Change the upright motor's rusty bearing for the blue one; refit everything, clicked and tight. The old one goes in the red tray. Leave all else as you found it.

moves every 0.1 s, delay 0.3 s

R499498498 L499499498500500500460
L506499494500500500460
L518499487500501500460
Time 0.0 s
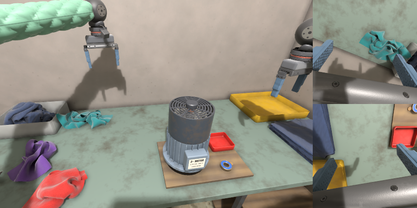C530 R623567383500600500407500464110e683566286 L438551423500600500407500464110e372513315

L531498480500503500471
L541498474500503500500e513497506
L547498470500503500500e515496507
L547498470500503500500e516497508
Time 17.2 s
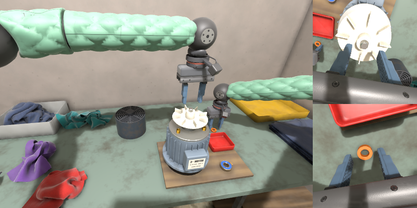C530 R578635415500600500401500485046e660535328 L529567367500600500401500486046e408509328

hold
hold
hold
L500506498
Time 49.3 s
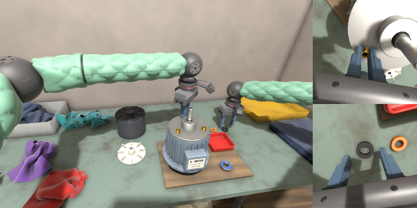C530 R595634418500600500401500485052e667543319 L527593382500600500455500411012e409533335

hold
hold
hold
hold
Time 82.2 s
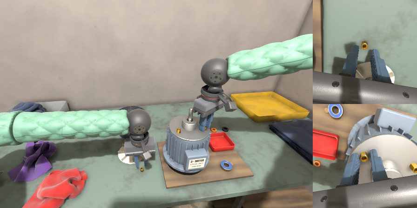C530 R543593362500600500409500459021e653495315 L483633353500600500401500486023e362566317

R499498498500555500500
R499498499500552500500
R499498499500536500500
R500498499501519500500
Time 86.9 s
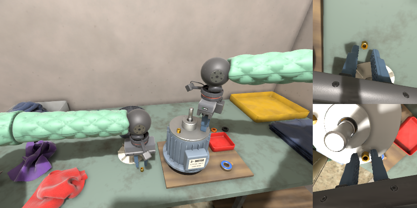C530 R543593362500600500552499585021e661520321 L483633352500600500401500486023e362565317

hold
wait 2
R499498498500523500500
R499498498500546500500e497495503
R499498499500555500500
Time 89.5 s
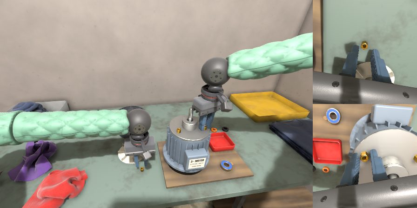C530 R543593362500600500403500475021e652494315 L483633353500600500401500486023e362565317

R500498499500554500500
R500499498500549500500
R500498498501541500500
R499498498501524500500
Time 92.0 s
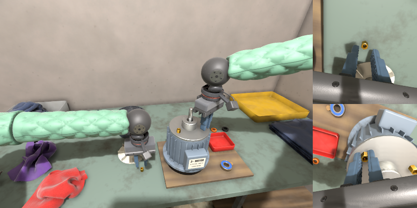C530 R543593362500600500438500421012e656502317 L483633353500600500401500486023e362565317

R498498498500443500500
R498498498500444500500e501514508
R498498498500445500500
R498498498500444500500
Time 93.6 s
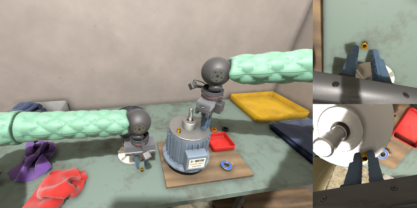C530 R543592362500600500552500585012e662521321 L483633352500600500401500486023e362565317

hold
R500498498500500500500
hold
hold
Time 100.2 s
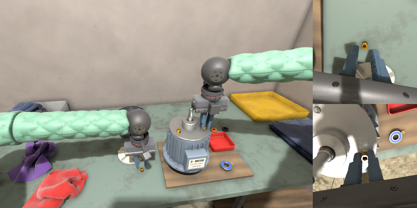C530 R543592362500600500594500533012e661519321 L483633352500600500401500486023e362565317

R499498498500462500510
R499498498500479500509
R499498498500493500500
hold
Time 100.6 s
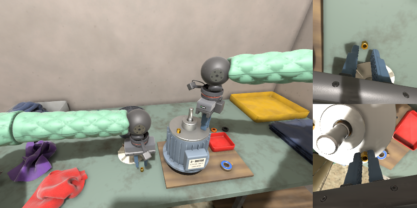C530 R543592362500600500551500586016e661521321 L483633352500600500401500486023e362565317

hold
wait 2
R500498498500523500500
R499498498500545500500e498496502
R499498499501555500500
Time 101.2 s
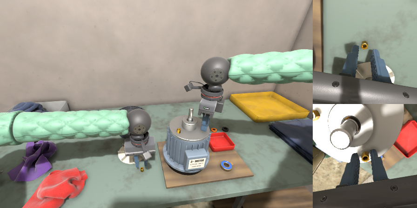C530 R543592362500600500546500589021e661521321 L483633353500600500401500486023e362566317

R500499499500556500500
R500498498500556500500
R499498498500556500500e495491502
R499498499500557500500
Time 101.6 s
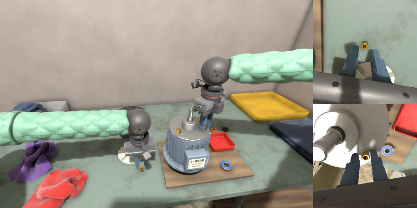C530 R543592362500600500589500546021e661519321 L483633353500600500401500486023e362565317

R500499499500557500500
R500498499500556500500e495489501
R499498498500555499500
R499498498500557499500e493488503
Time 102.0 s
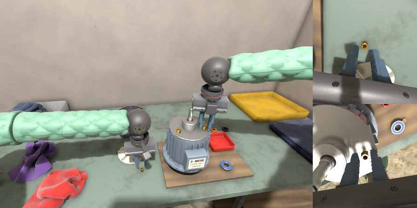C530 R543592362500600500594500465021e660515320 L483633353500600500401500486023e362565317

R499498498500556500500
R500499499500556500500
R500498499500556500500
R499498498500556500500e492485501
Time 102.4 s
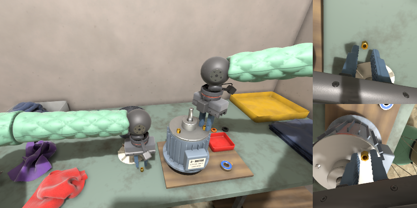C530 R543592362500600500538500407021e659511319 L483633353500600500401500486023e362566317

R499498498501556500500
R500498499500555500500
R500498499500555500500
R500499499500555500500e489482501
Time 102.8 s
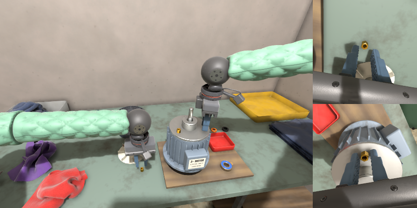C530 R543592362500600500457500410021e657505317 L483633353500600500401500486023e362565317

R499499498500556500500
R499498498500557500500
R499497498500556500500
R500498498500555500500
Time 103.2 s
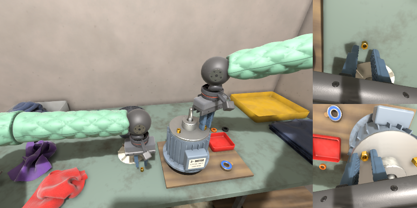C530 R543592362500600500405500468021e654497316 L483633353500600500401500486023e362566317

R500499499500554500500e484477499
R500498499500550500500
R499498498500540500500
R499498499501524500500
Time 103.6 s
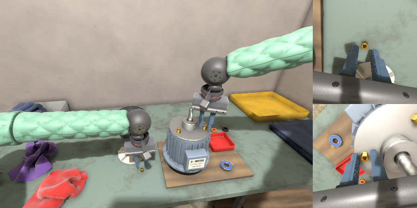C530 R543592362500600500413500549021e648485313 L483633353500600500401500486023e363566317

R500498499501509500500
hold
R500499498500500500479
hold
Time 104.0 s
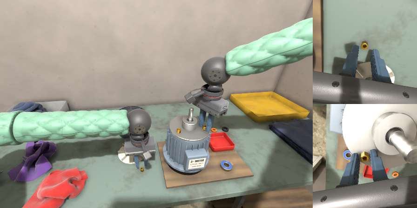C530 R543592362500600500445500584021e644479311 L483633353500600500401500486023e363566317

hold
hold
hold
hold
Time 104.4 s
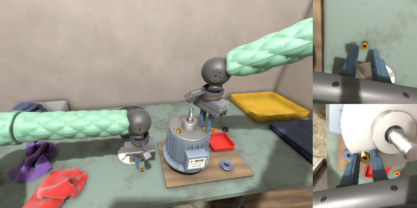C530 R543592362500600500446500584013e644479311 L483633353500600500401500486023e363565317

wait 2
R499498498500477500500
R499498498500454500500
R499498498500445500500
R499498498500443500500
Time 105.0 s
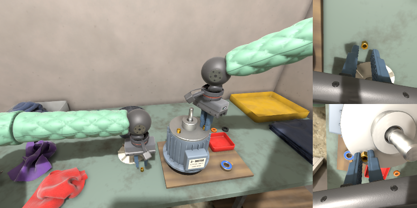C530 R544592362500600500436500576012e646481311 L483633353500600500401500486023e363565317

R499498498500443500500
R499498498500444500500
R499498498500444500500
R499498498500444500500
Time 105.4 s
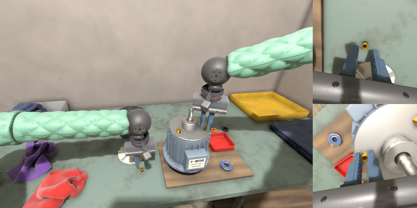C530 R543592362500600500400500505012e652493314 L483633352500600500401500486023e362565317

R499498498500443500500e505521510
R499498498500444500500
R499498498500445500500
R499498498500444500500e501516509
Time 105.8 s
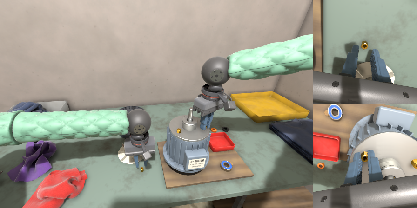C530 R543592362500600500422500438012e656500316 L483633352500600500401500486023e362565317

R499498498500444500500
R499498498500444500500
R499498498500444500500
R499498498500444500500e500511507
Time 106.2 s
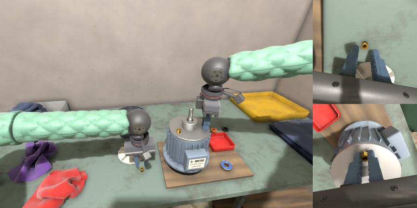C530 R543592362500600500502500400012e659510318 L483633352500600500401500486023e362565317

R499498498500445500500
R499498498500444500500
R499498498500445500500e499509506
R499498498500444500500
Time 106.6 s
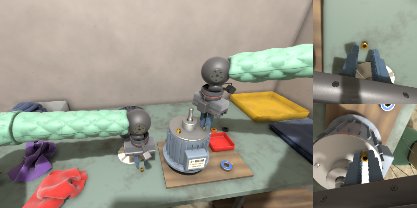C530 R543592362500600500568500427012e660513319 L483633352500600500401500486023e362565317

R499498498500444500500
R499498498500445500500
R499498498500444500500e499508506
R499498498500446500500
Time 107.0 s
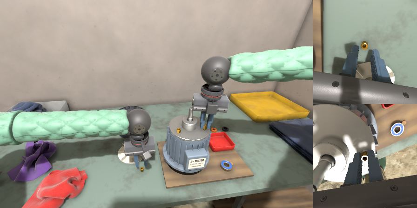C530 R543592362500600500600500509012e661518320 L483633352500600500401500486023e362565317

R499498498500453500500
R499498498500462500510
R499498498500479500509
R499498498500492500500
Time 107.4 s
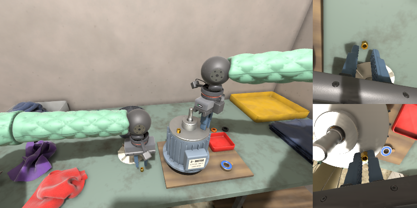C530 R543592362500600500564500577012e661521321 L483633352500600500401500486023e362565317

hold
hold
hold
hold
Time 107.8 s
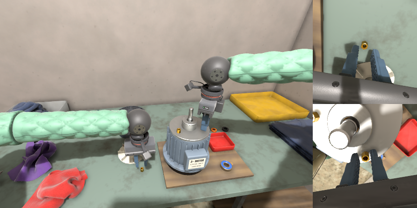C530 R543592362500600500548500588021e661521321 L483633353500600500401500486023e362565317

hold
R500498498500523500500e497499503
R500498498500546500500
R499498499500556500500
R499498499501555500500e496492502
R499499499501556500500
R500499498500556500500
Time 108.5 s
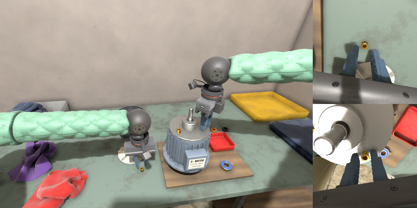C530 R543592362500600500580500560021e661519321 L483633353500600500401500486023e362565317

R500498498500556500500e495491502
R499498498500556500500
R499498499500555500500
R500498499500556500500
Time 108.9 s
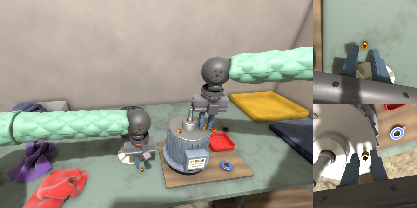C530 R543592362500600500598500481021e661517320 L483633353500600500401500486023e362565317

R500498498500555500500e495490501
R499498498500556500500
R499499499500556500500
R499498499500556500500e493487501
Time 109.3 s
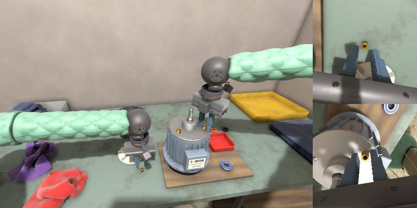C530 R543592362500600500554500416021e660512319 L483633353500600500401500486023e362566317

R500498498500556500500
R500498498500556500500
R500498499500556500500
R499499499500556500500e490482501
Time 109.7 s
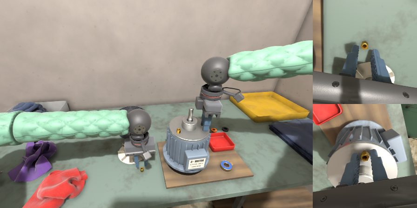C530 R543592362500600500475500403021e658507318 L483633353500600500401500486023e362566317

R499498498500557500500
R500498498500557500500
R500498498500556500500
R499498499500555500500
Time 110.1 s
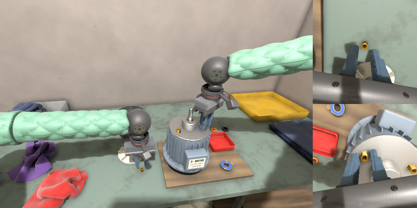C530 R543592362500600500417500444021e656501317 L483633353500600500401500486023e362565317

R499499499500555500500e485477500
R499498499500555500500
R500498498500550500500
R500498498500540500500
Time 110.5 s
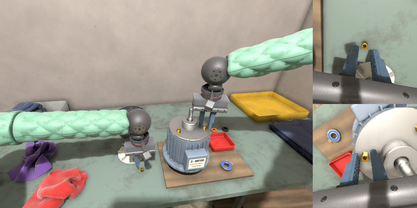C530 R543592362500600500406500533021e650489314 L483633353500600500401500486023e362565317

R500498498501524500500
R500498499501509500500
hold
R499499499500500500479
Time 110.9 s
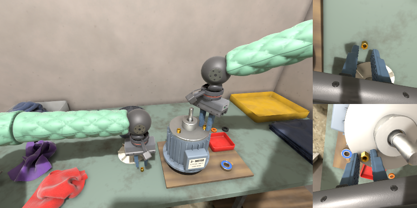C530 R543592362500600500446500584021e645480311 L483633353500600500401500486023e363565317

hold
hold
hold
hold
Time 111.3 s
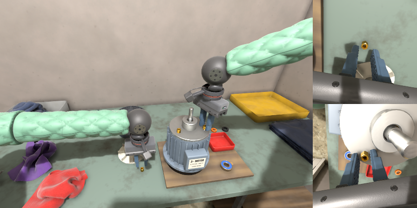C530 R543592362500600500449500586013e645480311 L483633353500600500401500486023e363565317

hold
R499498498500477500500
R499498498500454500500
R499498498500444500500
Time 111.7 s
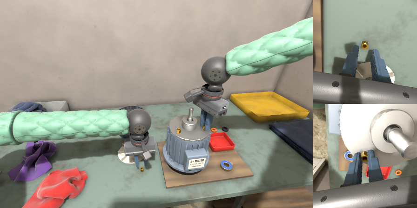C530 R543592362500600500449500586012e644480311 L483633353500600500401500486023e362565317

R499498498500443500500
R499498498500442500500
R499498498500443500500
R499498498500445500500
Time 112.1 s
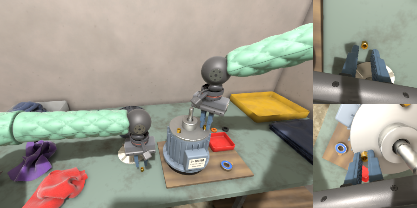C530 R543592362500600500408500540012e651491314 L483633352500600500401500486023e362565317

R499498498500444500500
R499498498500444500500e505522511
R499498498500444500500
R499498498500445500500
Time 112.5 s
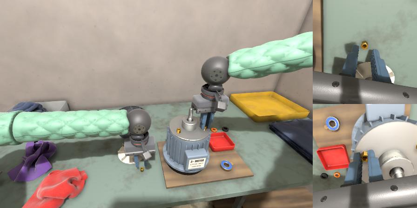C530 R543592362500600500409500459012e656500316 L483633352500600500401500486023e362565317

R499498498500445500500
R499498498500444500500e500515508
R499498498500444500500
R499498498500444500500
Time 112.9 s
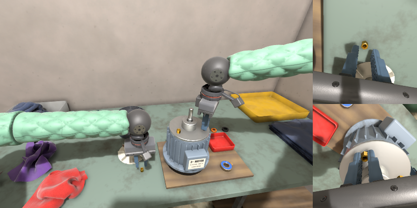C530 R543592362500600500468500405012e658508318 L483633352500600500401500486023e362566317

R499498498500444500500e500511507
R499498498500444500500
R499498498500444500500
R499498498500444500500e499508506
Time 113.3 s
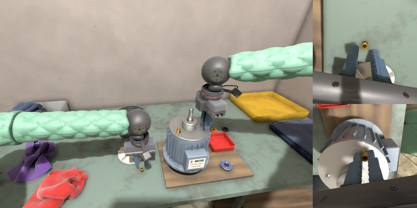C530 R543592362500600500548500412012e660514319 L483633352500600500401500486023e362565317

R499498498500444500500
R499498498500444500500e498508506
R499498498500444500500
R499498498500445500500
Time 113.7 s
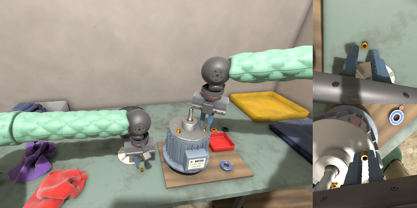C530 R543592362500600500597500476012e661518320 L483633352500600500401500486023e362566317

R499498498500444500500e498507506
R499498498500451500500
R499498498500462500510
R499498498500480500509
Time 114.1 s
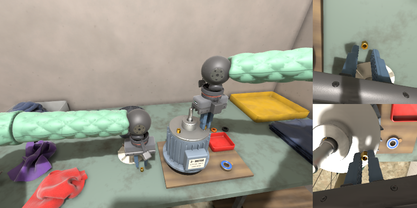C530 R543592362500600500584500554012e661521321 L483633352500600500401500486023e362565317

R499498498500493500500
hold
hold
R500499499
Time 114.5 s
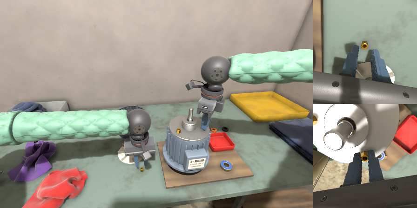C530 R543592362500600500553500585022e661522321 L483633352500600500401500486023e362565317

hold
hold
hold
hold
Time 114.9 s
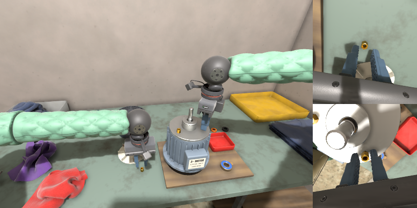C530 R543592362500600500552500585021e662522321 L483633353500600500401500486023e362565317

hold
R500498498500522500500
R500498498500545500500
R499498499501556500500e496493502
R499499499500555500500
R499499498500545500500
R500498499500533500500
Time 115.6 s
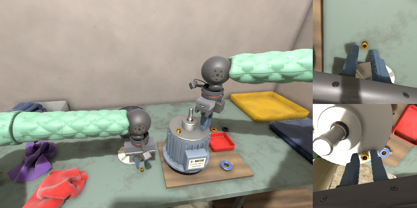C530 R543592362500600500582500557021e661520321 L483633353500600500401500486023e362565317

R500498499500519500500
hold
R499498498
R499498498500500499479
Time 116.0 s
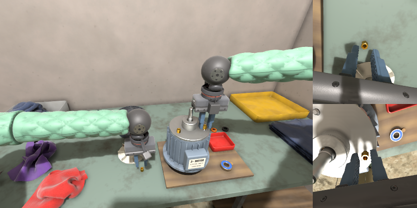C530 R543592362500600500600500500021e661518320 L483633353500600500401500486023e362565317

hold
hold
hold
hold
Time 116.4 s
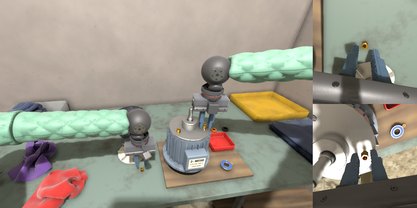C530 R543592362500600500600500498021e661517320 L483633353500600500401500486023e362565317

hold
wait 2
R499498499501477501500
R499498499500457501500e500509505
R499498499500465500500
